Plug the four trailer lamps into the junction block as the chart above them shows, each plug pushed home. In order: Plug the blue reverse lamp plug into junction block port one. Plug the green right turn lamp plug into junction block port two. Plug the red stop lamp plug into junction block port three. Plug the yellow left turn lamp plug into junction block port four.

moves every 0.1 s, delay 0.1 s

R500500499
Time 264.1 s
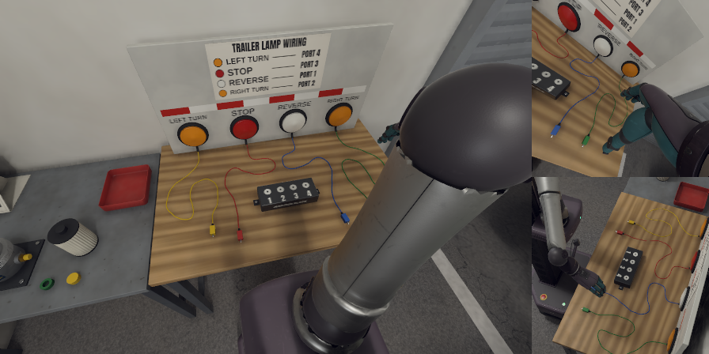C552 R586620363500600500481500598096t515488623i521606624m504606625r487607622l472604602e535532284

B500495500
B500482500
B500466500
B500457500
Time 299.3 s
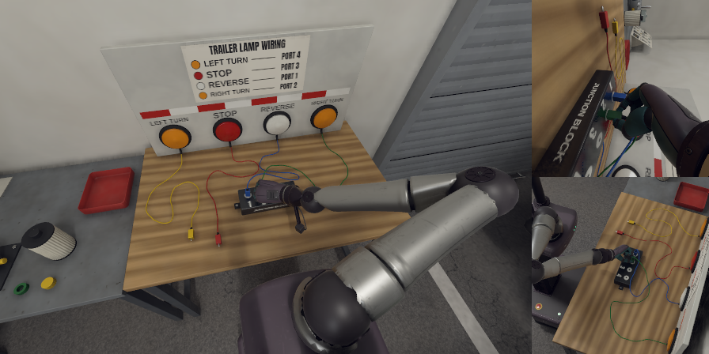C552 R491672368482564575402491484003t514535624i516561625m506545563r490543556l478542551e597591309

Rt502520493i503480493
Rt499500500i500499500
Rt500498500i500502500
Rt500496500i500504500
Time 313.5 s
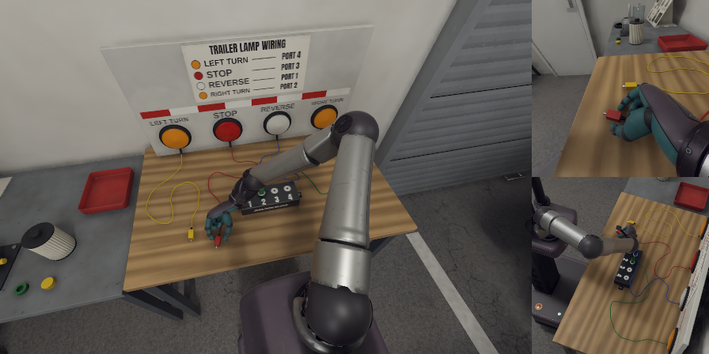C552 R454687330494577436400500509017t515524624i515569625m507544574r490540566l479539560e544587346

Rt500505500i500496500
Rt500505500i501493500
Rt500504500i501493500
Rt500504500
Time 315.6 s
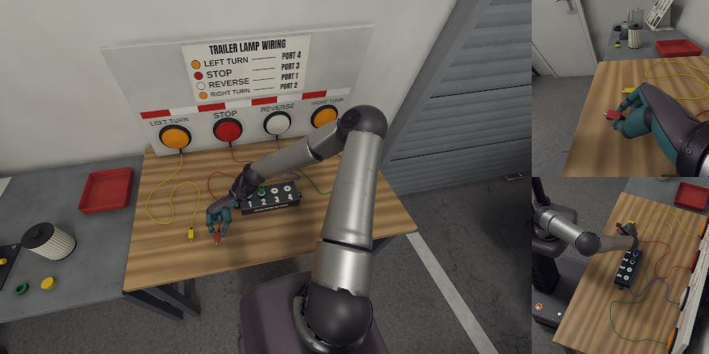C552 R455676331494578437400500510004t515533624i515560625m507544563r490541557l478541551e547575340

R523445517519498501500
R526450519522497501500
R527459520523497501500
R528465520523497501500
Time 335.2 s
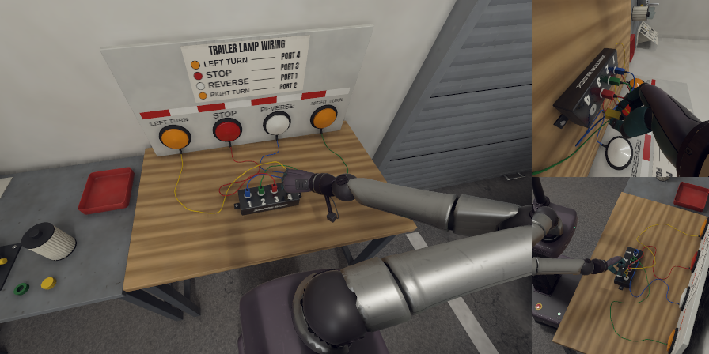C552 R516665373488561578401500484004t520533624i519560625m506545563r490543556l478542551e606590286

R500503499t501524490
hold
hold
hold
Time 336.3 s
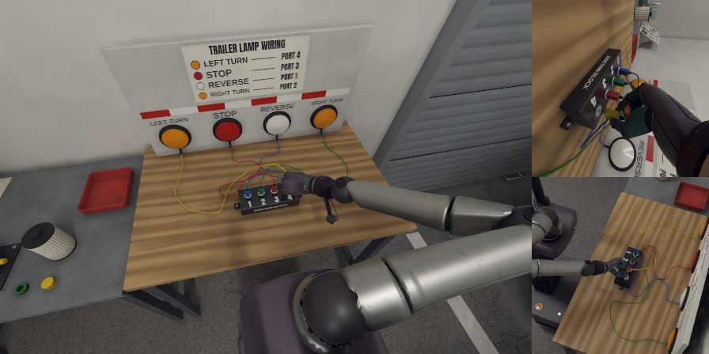C552 R515667373488562578401501485004t520533624i519560626m506545563r490543556l478542551e606590287

R499501500503500500500
R498502501505500499500
R498503500505500499500
R499502500
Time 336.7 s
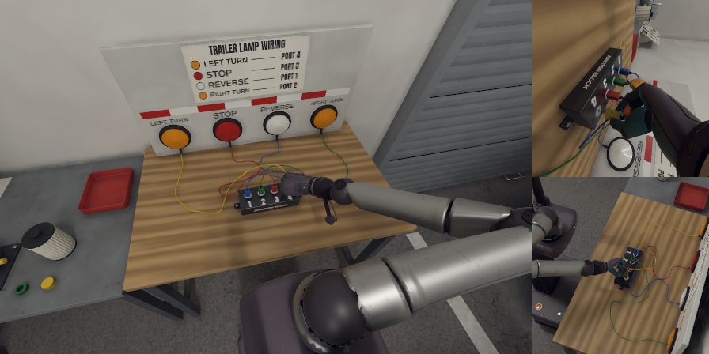C552 R515667373489558580401502485004t520533624i519560626m506545563r490543556l478542551e606593287

R500502499t500524491
R500502500
hold
hold
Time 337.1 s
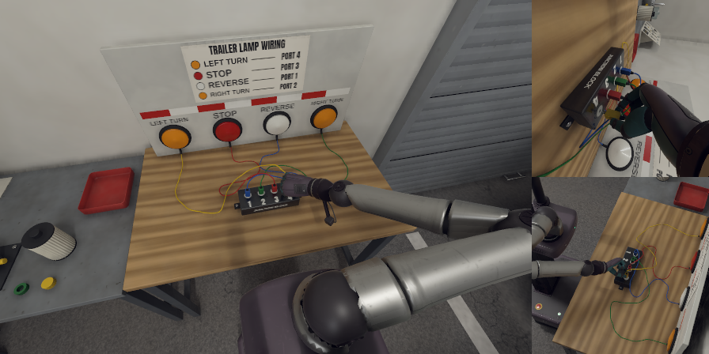C552 R515668374489558581401502485005t519533624i519560625m506545563r490543556l478542551e607594287

R500500499
hold
hold
R500500499500500502500
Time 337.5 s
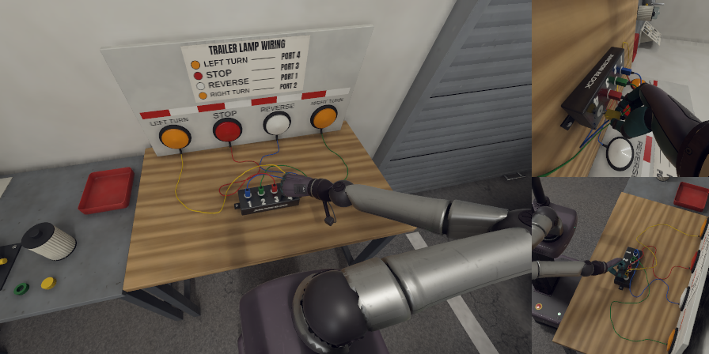C552 R515668373489558581401502485005t518533624i519559625m506545563r490543556l478542551e607594287

R500501499500500505500
R501502499500500506500
R500503498
R499504499
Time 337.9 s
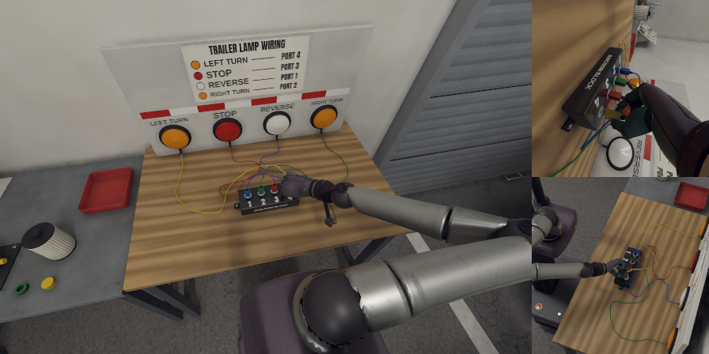C552 R515669373486557581401497485005t518533624i519559625m506545563r490543556l478542551e609600284

R499504499
R500504499
R500504499
R500505499
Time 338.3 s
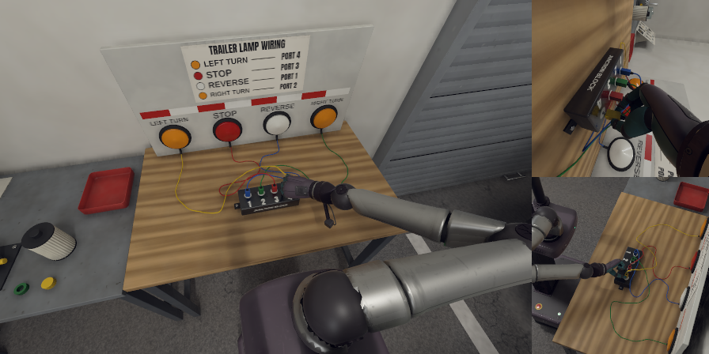C552 R515670373485557581401497484004t517533624i519560625m506545563r490543556l478542551e609602284

R500505500
R500500500t505524491
hold
hold
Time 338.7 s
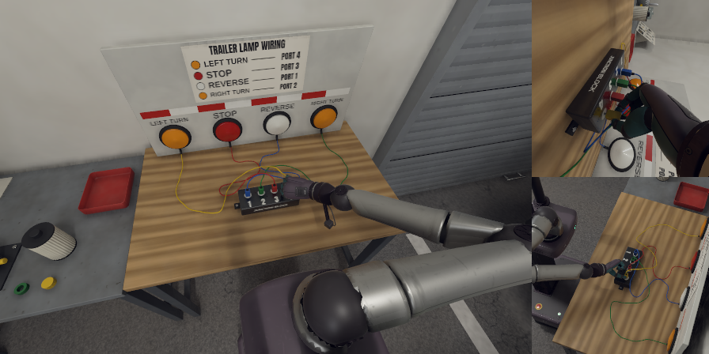C552 R515671373485557581401496484005t518533624i519559625m506545563r490543556l478542551e609602284

hold
hold
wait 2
R500500500500500501500t505534484i504467482
R500502500500500502500t505536482i505465480
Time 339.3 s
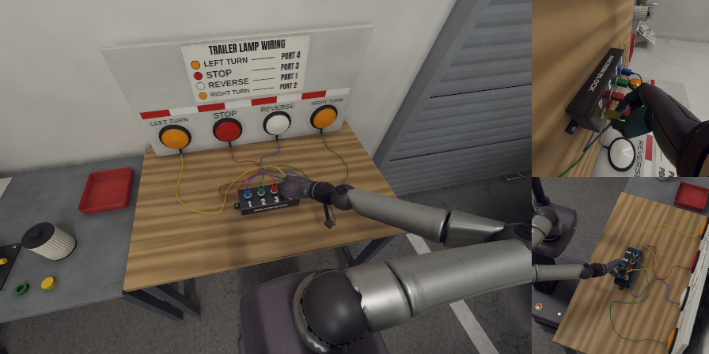C552 R515671373485557581401497484005t518533624i519559625m506545563r490543556l478542551e609602284

R501503500500500503500t505537481i505464480
R500504499499500504500i507465481
R500505499499500504500
R500506500499500504500
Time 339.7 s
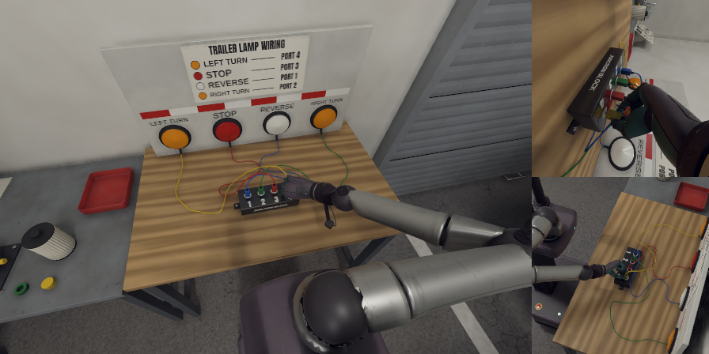C552 R516671373483557581401493485004t517534624i516560625m506545563r490543556l478542551e610607282

R500506501499500503500
R500507501499500503500t507536482i508463480
R500508501
R500508501499500502500
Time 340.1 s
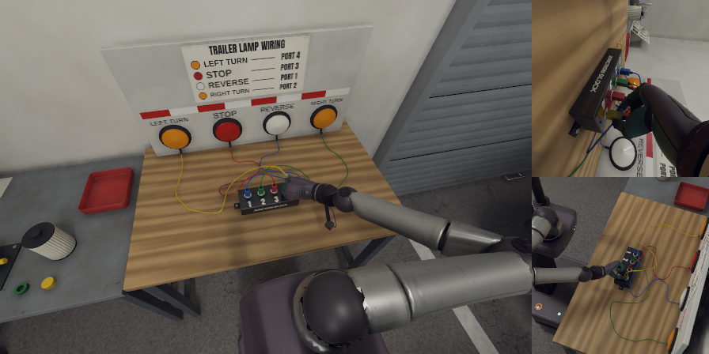C552 R516672373481557580402489485003t515534624i515560626m506545563r490543556l478542551e611611281

R500507501499500502500
R500508501
R501509501
R500500500500500500500t510534483i509461478
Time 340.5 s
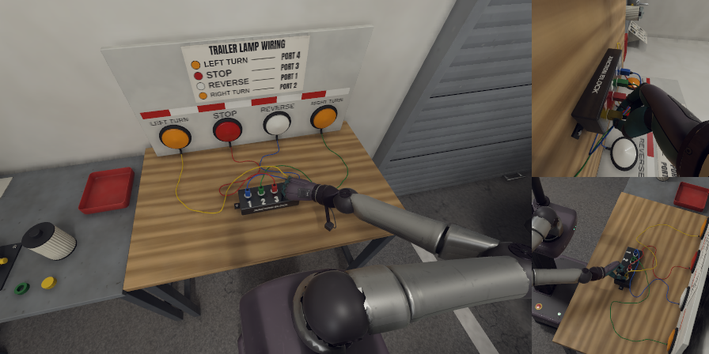C552 R516673373480556580402487484003t513535623i515561626m506545563r490543556l478542551e611614280

R500499501t507534482i508461478
hold
hold
hold
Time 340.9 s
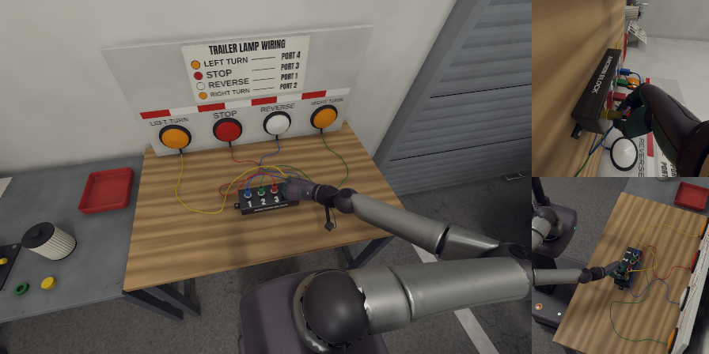C552 R516673373480556580402487484003t514535623i516561626m506545563r490543556l478542551e611613280

hold
hold
R500500501500501499500
R499499501500501497500
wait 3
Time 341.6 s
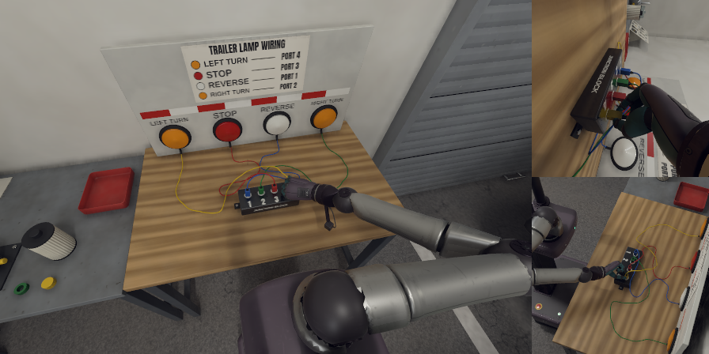C552 R516673373482557580402489485003t514535623i516561626m506545563r490543556l478542551e611610281

hold
Rt502519493i503479492
Rt499500500i500499500
Rt500498500i500502500
Rt500496500i500504500
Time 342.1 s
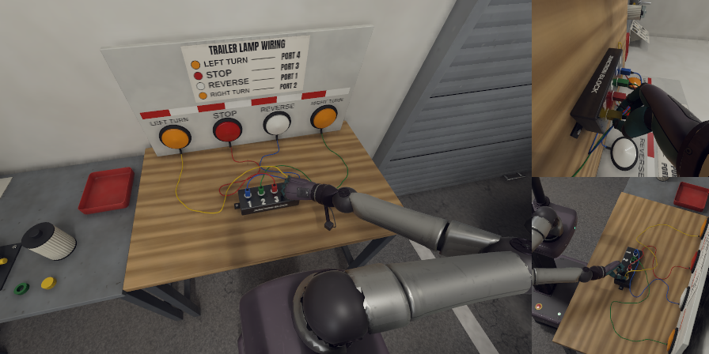C552 R516673373482557580402490485006t514533624i516563626m506545563r490543556l478542551e611610281

Rt501492500i500508499m500500502r500499502l500499501
Rt501491501m500497504r500498506l501497503
Rt501494500i500504499m500499507r500499504l500499504
Rt500498501i499500500m500500506r500499503l501499503
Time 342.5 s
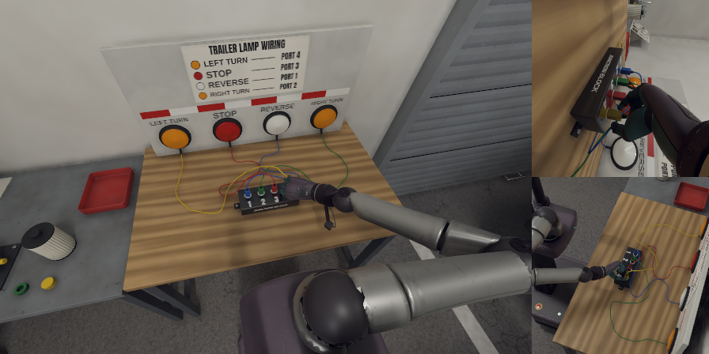C552 R516673374482557580402490485016t515525624i516570625m506543567r490541560l478540553e611610281

R500497496m500500506r500499505l501500506
R501494491m500500502r500499505
R503486484499500499500i500499500m500500502r500500504
R505477476497500499500m500500502r500500502
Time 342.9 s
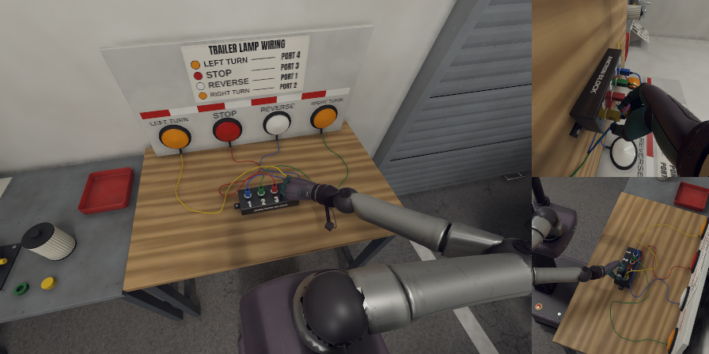C552 R516671371482557580402490485017t515525625i515570626m506543571r490540565l479539559e611608279

R507468472492500498500
R507461471486500497500m500500502
R505459475483500496500m500501501
R503459479482500495500
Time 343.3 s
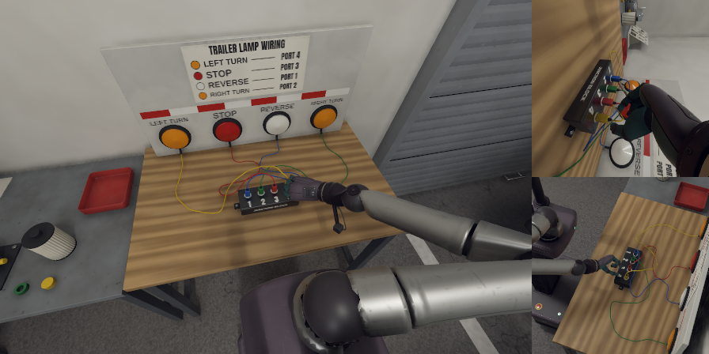C552 R519659362484568572401491487016t515525625i515570626m507543574r490540566l479540559e607587271

R502464484485500496500
R501471488489500497500
R501480493494499499500
hold
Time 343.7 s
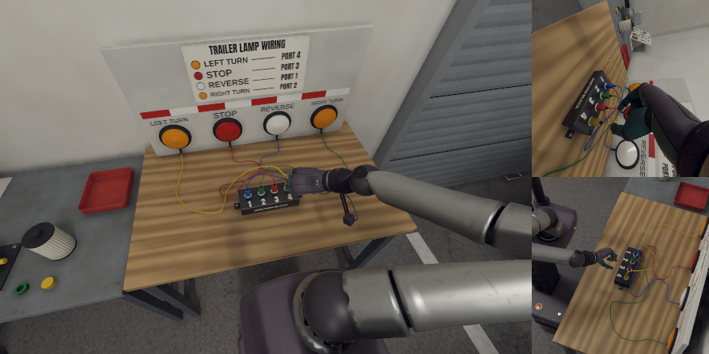C552 R520649357487578561401493488017t515525625i515569626m507544574r490540566l479540559e598569267

R500496499
hold
hold
hold
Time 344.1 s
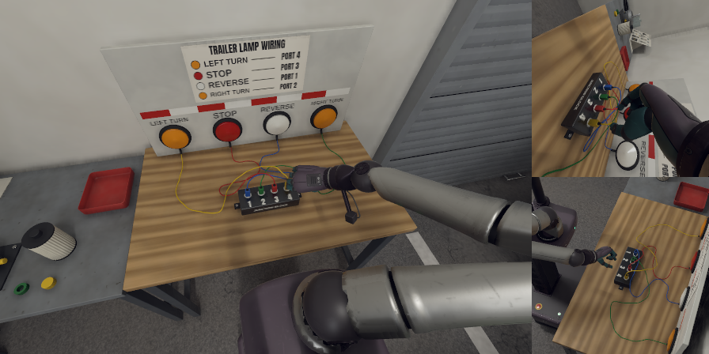C552 R520648356486579560401493487017t515525625i515569626m507544574r490540566l479540559e598569266

hold
hold
hold
hold
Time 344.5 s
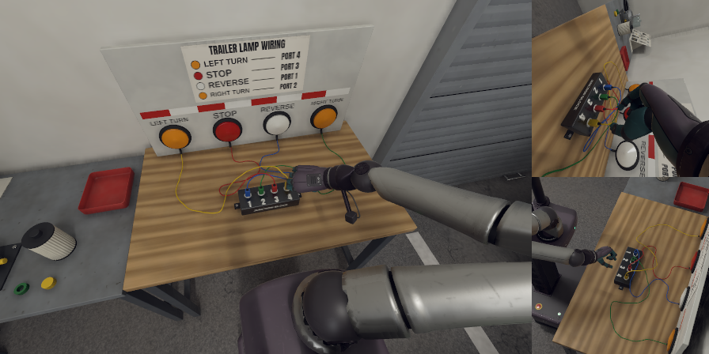C552 R519648356486578560401493487017t515525625i515569626m507544574r490540566l479540559e598569266

hold
hold
hold
hold
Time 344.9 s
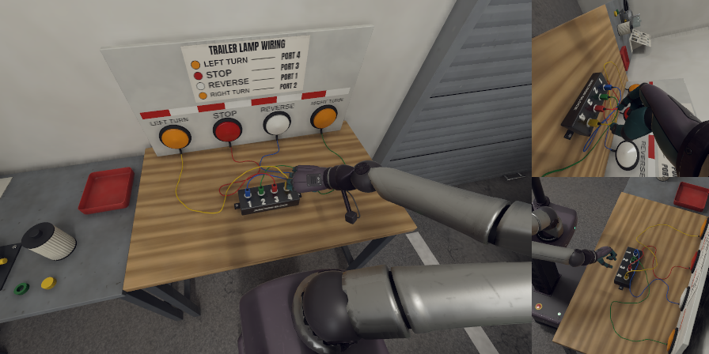C552 R520648356486578560401493487017t515525625i515569626m507544574r490540566l479540559e598569266

done
